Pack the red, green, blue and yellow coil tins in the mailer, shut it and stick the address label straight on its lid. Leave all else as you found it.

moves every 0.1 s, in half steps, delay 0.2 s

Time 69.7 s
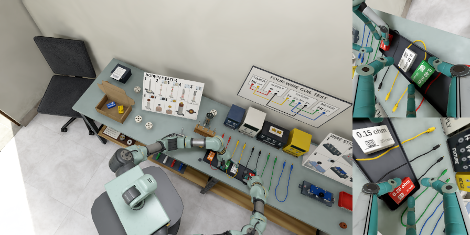C563 R639850323524579557595469503049t500467646i528516646m472516647e590770237 L603849342552579466420531449083t500549646i542475647m458475647e503814366

R496504499
hold
Rt500504500i497499501m504498500 Lt500496500i497502500m503502500
R496496499500498500500i497498501 Lt500493500i495503500m505503500
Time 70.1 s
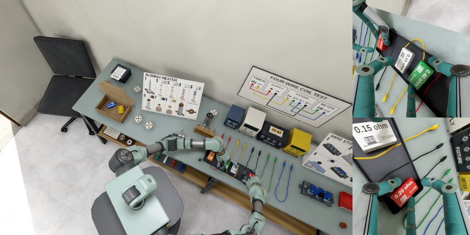C563 R639853323524579557595469503049t500467646i528516646m472516647e590772237 L603851342552579466420531449083t500549646i542475647m458475647e503816365

Rt500504500i496498500m505497500 Lt500492500i491506499m509506499
Rt500504500i495497500m505497500 Lt500498500i498502500m502501500
Rt500500501i498499500m501499500 Li496503500
Rt500510496i488493495m513492494 Lt500490498i489506498m512508497
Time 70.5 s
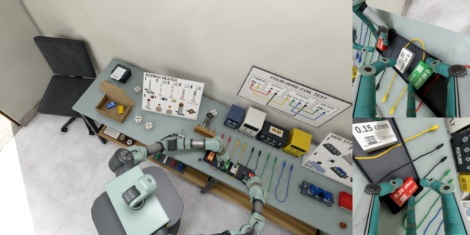C563 R639853323523579557595469504042t500471646i525515647m475514647e590773237 L603851342552579466420531449070t500543647i536479646m463478647e503816365

Rt500520491i477487487m524485486 Lt500478495i476514492m526516491
Rt500526487i472484481m530481480 Lt500470490i468518485m535521484
R494494501t500524489i481489488m524479483 L497494501t500475493i480511491m527521488
R494482501t500524489i492495496m517474486e500490507 L496482499t500483496i500500501m512523494
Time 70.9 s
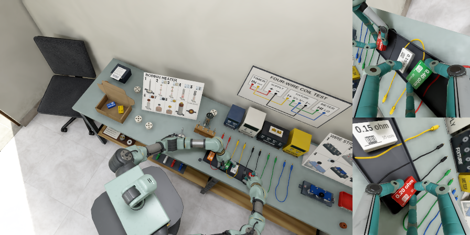C563 R639853323523579557595469504024t500474645i509505639m483517645e590773237 L603851342552579466420531449054t500540646i521488642m469475646e503816365

R494466501t500521491i505504508m509472490 L496468499t500490497i515492508m498524498
R496448499t500518493i511507511m504472493 L497450501t500493499i518490509m494521500
R496438499t500515494i514509511m501473494 L496440502t500495499i515491506m495515500
R496436499t500512495i514510509m500479495 L497436501t500495499i511493503m500509499
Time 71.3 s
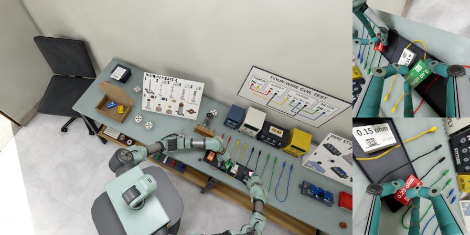C563 R638850323523579557595469504017t500474646i498498633m489519644e590771237 L603849341552579466420531449050t500541646i516491641m470475646e503815366

R494442501t500510496i507504503m500485497 L496442499t500496499i508495501m502505499
R496460499t500508497i506503502m501490498 L497460501t500494499i503499500m506506499
R497476501 Lt500490498i495503498m512509497
Rt500511496i499499499m509488495 Lt500484496i487508495m520514494
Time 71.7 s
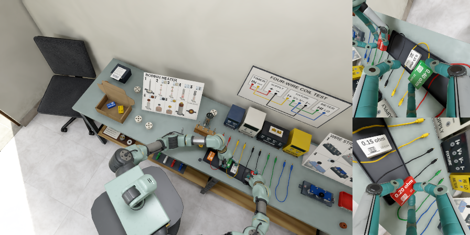C563 R638840323523579557595469504028t500472647i512507643m478513647e590764235 L603839342552579466420531449065t500542646i530483646m462479647e504811368

Rt500513495i496497497m513487493 Lt500481495i485509494m522516492
Rt500514495i494496497m515486492 Lt500481496m520518493
Ri495497497m515485491 Lt500485497i498501500m513518495
R489488498500498500500t500514495 L489488502t500490498i508495504m504516498
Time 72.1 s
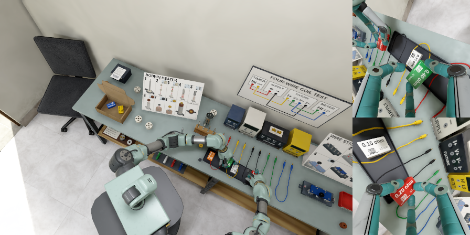C563 R639839323523579557595469504028t500473646i511506642m477514647e590762235 L603838342552579466420531449051t500541646i518490641m468476646e505810368

R481474492500494500500t500513495i499500500m512483493 L478474504500498500500t500493499i511493505m502513499
R465460483500488500500i501501501m511484493 L457464507500496500500t500494499i511494504m501511499
R443452473500480500500t500512495m510484493 L431460509500494500500t500495499i508495502m503508499e461512536
R422452461500474500500i502501501m510485494e497466437 L403460514500492500500m504507499
